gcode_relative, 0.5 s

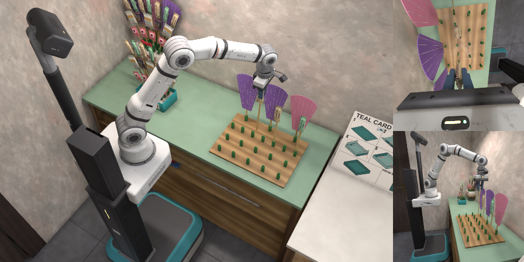R 517 -375 346, 0 1 -100, -100 1 0, 16. Base. Camera -595 -819 1566, 50 37 -78, 54 -84 -5

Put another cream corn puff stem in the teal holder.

G91 G1 X3.5 Y119.9 Z11.7 A1.8 B-0.1 C-0.9 S10.0
